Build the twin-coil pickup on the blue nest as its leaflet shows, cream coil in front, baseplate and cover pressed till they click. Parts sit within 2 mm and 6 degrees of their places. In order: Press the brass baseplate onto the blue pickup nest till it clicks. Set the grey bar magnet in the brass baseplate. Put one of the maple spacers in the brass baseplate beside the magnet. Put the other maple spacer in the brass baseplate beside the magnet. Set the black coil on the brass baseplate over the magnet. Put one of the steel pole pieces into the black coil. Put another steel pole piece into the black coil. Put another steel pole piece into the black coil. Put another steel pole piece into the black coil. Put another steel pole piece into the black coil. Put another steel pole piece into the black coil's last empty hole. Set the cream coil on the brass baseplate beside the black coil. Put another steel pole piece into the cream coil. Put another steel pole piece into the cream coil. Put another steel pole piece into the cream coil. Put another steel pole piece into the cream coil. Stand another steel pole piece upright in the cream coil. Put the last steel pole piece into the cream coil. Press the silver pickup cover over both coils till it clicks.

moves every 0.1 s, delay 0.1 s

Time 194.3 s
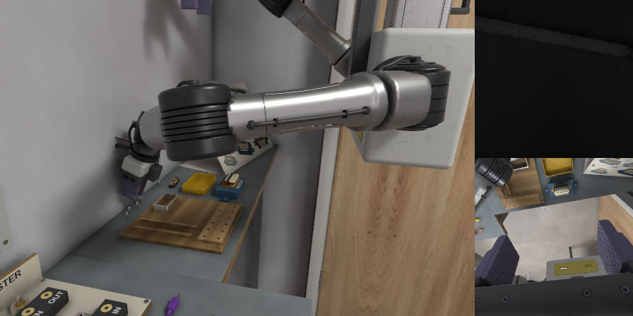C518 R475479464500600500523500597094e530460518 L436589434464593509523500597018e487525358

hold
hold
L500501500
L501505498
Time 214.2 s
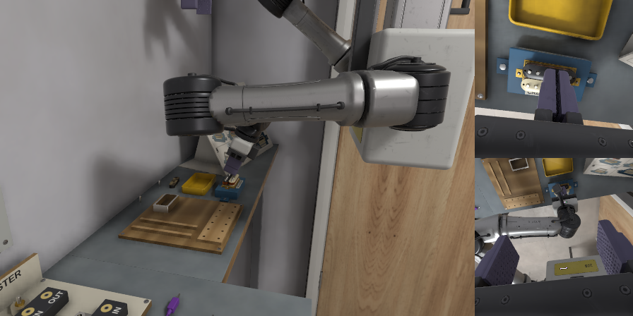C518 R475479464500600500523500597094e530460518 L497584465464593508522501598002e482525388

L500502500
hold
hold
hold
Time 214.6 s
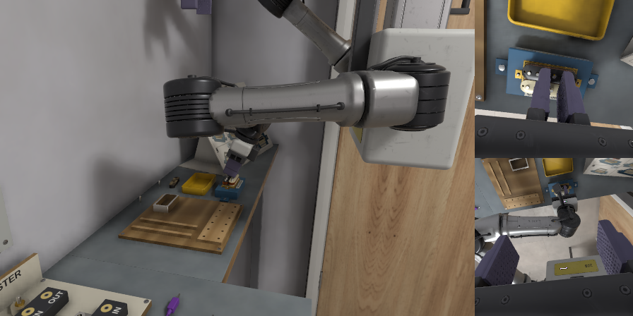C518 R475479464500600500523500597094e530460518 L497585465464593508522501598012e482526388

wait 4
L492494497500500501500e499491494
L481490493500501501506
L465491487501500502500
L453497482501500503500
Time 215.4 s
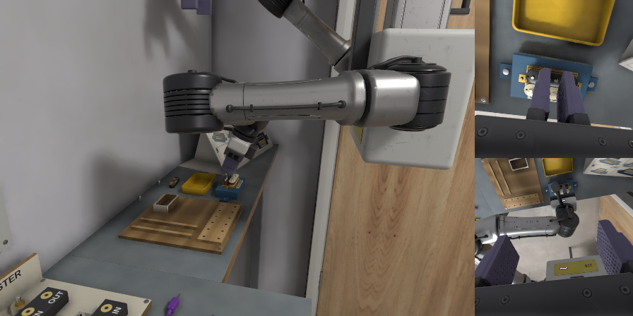C518 R475479464500600500523500597094e530460518 L494583463463593508523501597012e482523385

L447500480501500504500e503494468
L446500480501500504500e504495472
L447499481501500503500e504495474
L447499480501500503500e504496478
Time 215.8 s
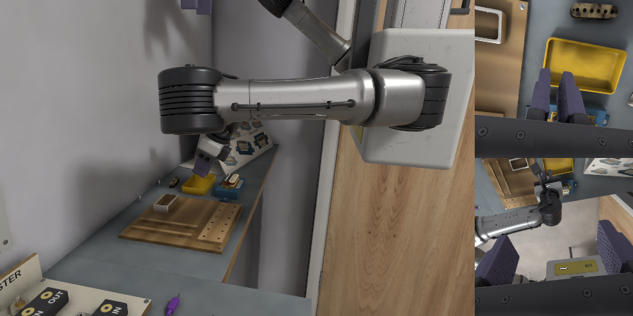C518 R475479464500600500523500597094e530460518 L473582456459591509523500597012e483521373

Re501504498 L447500480501500504500e504498480
L447499480501500504500e504499484
L447501481501500504500e503502489
L450505482501500503500e502505493
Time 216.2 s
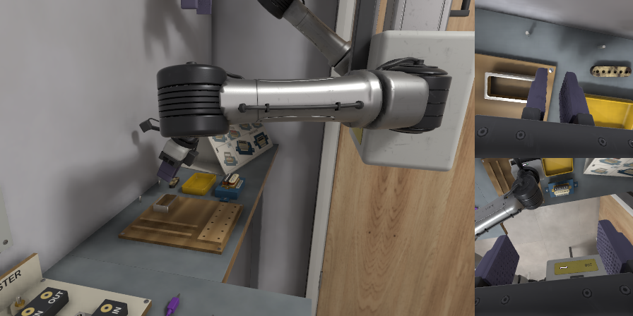C518 R475479464500600500523500597094e530460518 L452582447455589510523500597018e484520364

L465515487501500502500e501508497
L481520492501500502500
L494516498
hold
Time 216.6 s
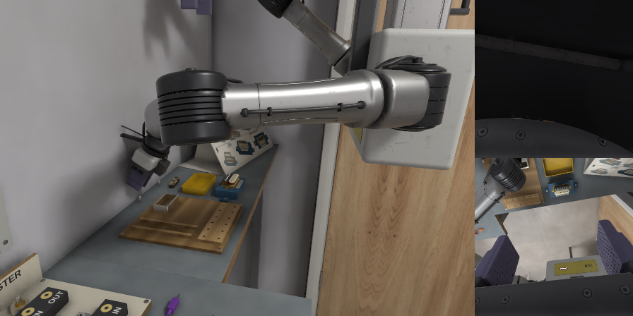C518 R475479464500600500523500597094e530460518 L437586441452587512523500597018e485522362

hold
hold
L498507502
L498512503
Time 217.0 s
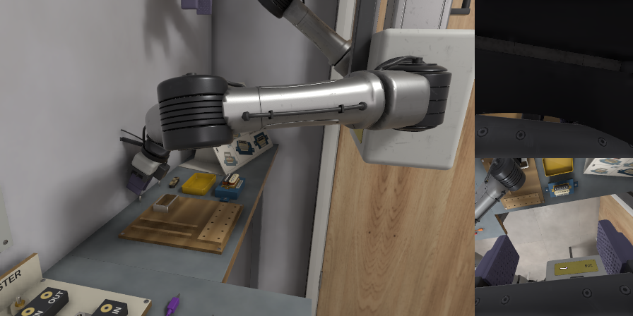C518 R475479464500600500523500597094e530460518 L436588441451586512523500597018e485523362

L498513503
L498511502
L498509502499500499482
L498506501
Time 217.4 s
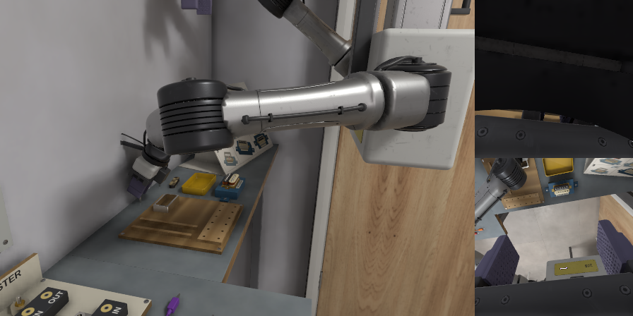C518 R475479464500600500523500597094e530460518 L437590441451586512523500597018e485525363

hold
hold
hold
L498502502
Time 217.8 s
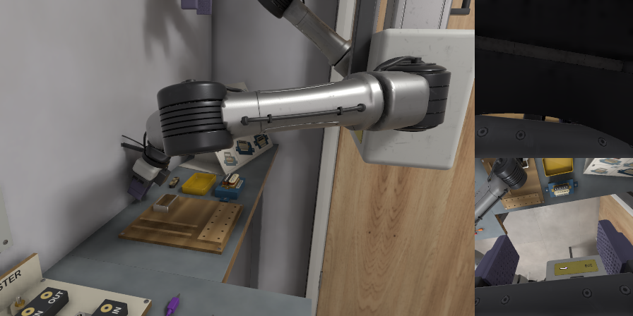C518 R475479464500600500523500597094e530460518 L437591441451587511523500597011e485526363

hold
hold
hold
hold
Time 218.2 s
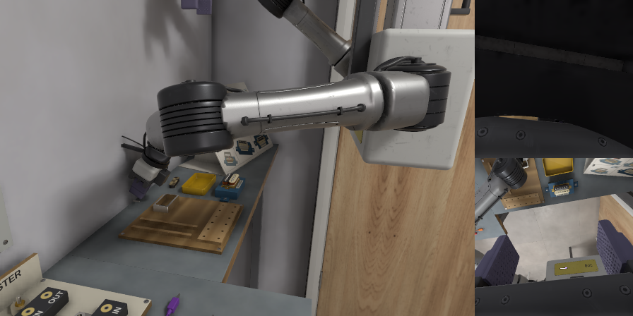C518 R475479464500600500523500597094e530460518 L437592441451587511523500597000e485526363

hold
hold
L498501502500500500518
hold
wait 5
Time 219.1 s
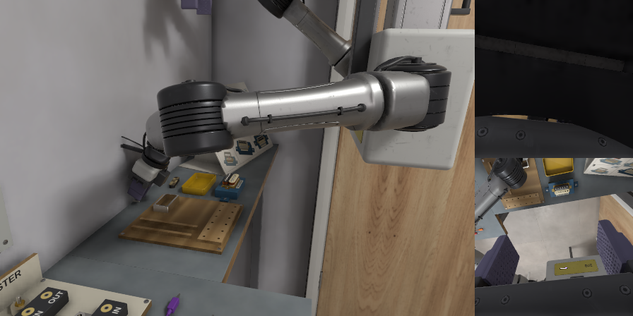C518 R475479464500600500523500597094e530460518 L436592440451587511523501597015e485526363

hold
hold
hold
L498495503
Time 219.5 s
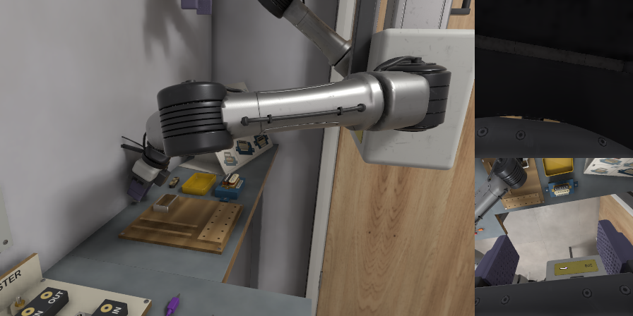C518 R475479464500600500523500597094e530460518 L436592441451587511523501597018e485526363

L498490503
L498488503
L498489502
L498492501501500501500
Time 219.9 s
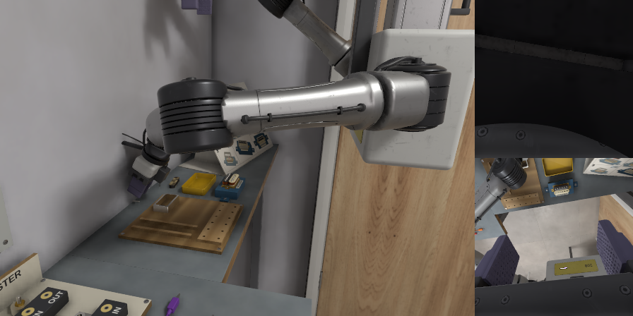C518 R475479464500600500523500597094e530460518 L437590442452587511523501597018e485525363

hold
hold
hold
L503496499498505503482
L508496498495510505500
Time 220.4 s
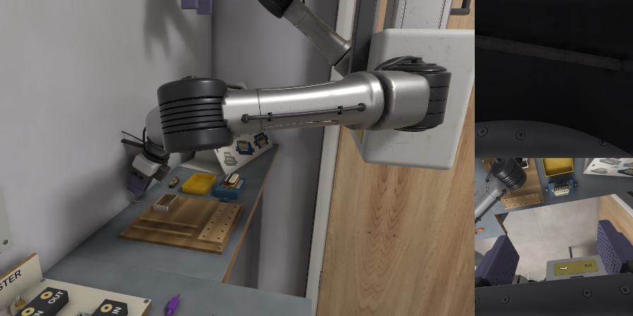C518 R475479464500600500523500597094e530460518 L437589442452587511523500597018e485524363

L510498498491515505500
L509500500488519505500e499490502
L505500502485524506500e498485505
L502500502483528506500
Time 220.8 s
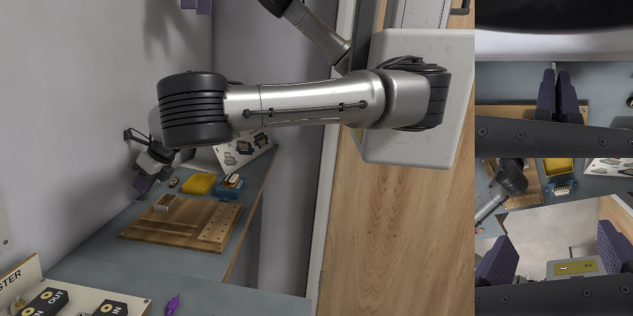C518 R475479464500600500523500597094e530460518 L440588441448585512541513590000e485522362

L500501501482530506500
L500501501481530506500
L500501502481529506500
L500501503481529506500e498486510
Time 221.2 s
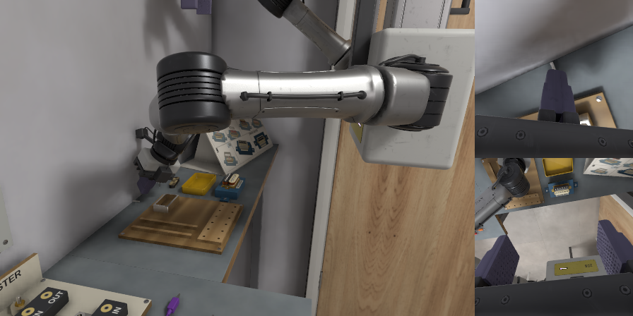C518 R475479464500600500523500597094e530460518 L440588442446583512571537560000e485517364

L499502502481529506500
L498503502481529506500
L495506504482529505500
L492508505483526504500e498500510
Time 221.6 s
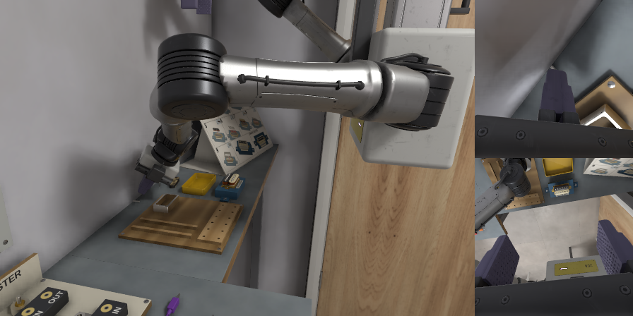C518 R475479464500600500523500597094e530460518 L440589443444582513583554515000e484511368

L491509504488518503500e498506508
L493509502493510502500e498508507
L496506501
hold
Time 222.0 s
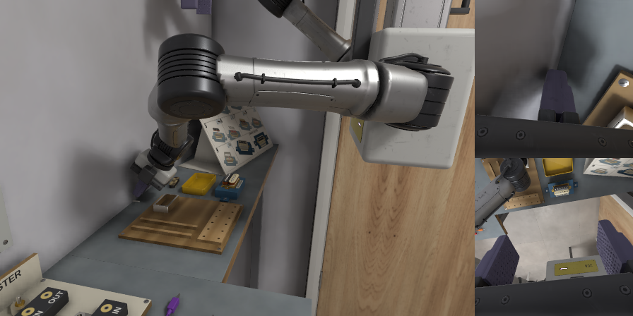C518 R475479464500600500523500597094e530459518 L437592444444582513580557482000e483512371

hold
hold
L499503500
L498506500
L498507500
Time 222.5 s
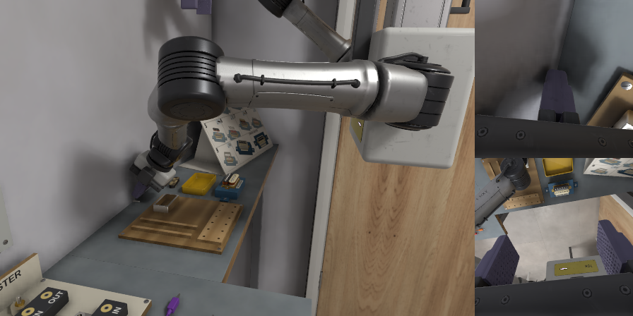C518 R475479464500600500523500597094e530459518 L436593444444582513580558481000e483513372

L499505500
hold
L501501499
L503501499
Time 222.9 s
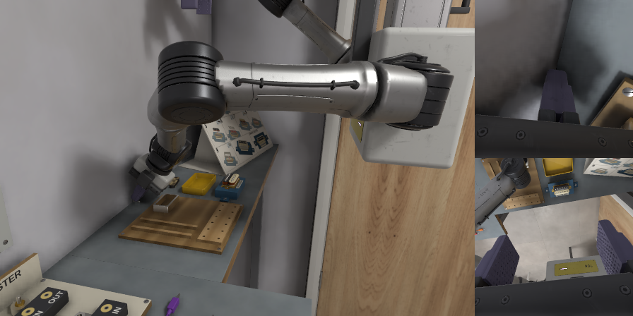C518 R475479464500600500523500597094e530459518 L436595444444582513580558481000e483514372

L504501499
L506501499500500499500
L506501498
L505500499
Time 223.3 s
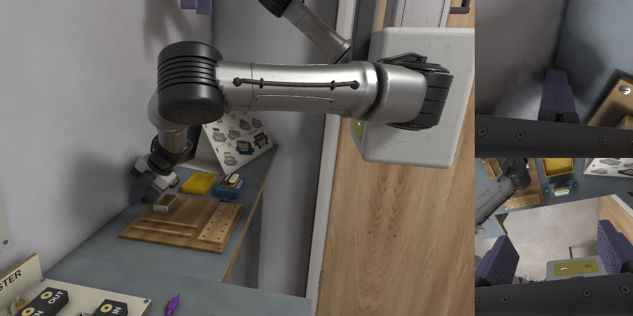C518 R475479464500600500523500597094e530459518 L437595444444582513579558481000e483514371

L502498499
L499496500
L496495501
L495496501
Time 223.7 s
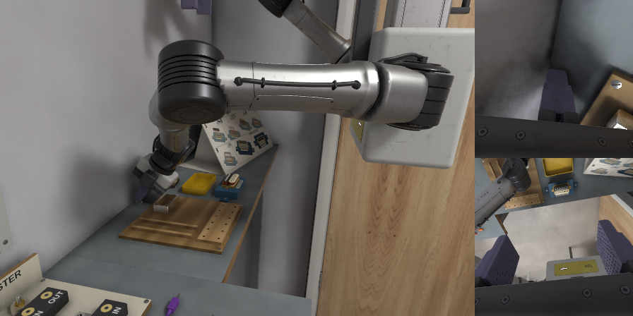C518 R475479464500600500523500597094e530459518 L438595444445582513580557481000e483514371

L495497501
hold
hold
hold
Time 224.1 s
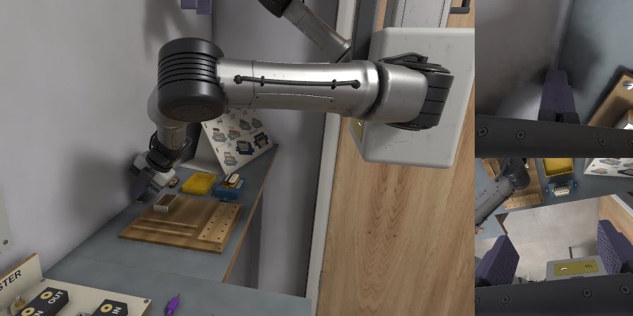C518 R475479464500600500523500597094e530459518 L436593444444582513580557481000e483513371

L499503501
L499506501
L499506500
L500504500
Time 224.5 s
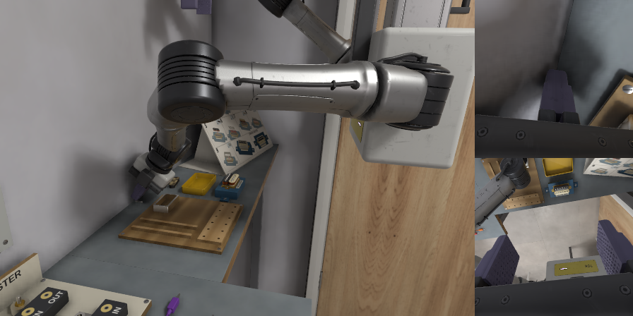C518 R475479464500600500523500597094e530459518 L436595444445582513580557481000e483514372

L500502500
hold
L503501499
L505501499
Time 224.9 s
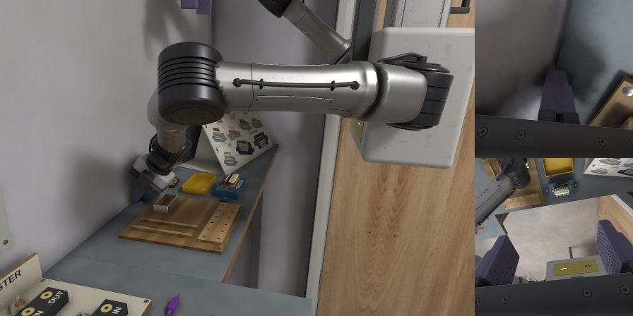C518 R475479464500600500523500597094e530459518 L436595444444582513580557481000e483515372

L506502498
L507502498
L507502498
L508501498
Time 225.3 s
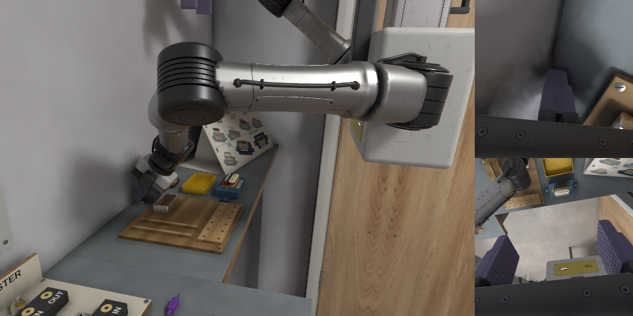C518 R475479464500600500523500597094e530459518 L438595444444582514580558481000e483515371

L506500498
L503498499
L501496500e500493502
L501495500e500493502
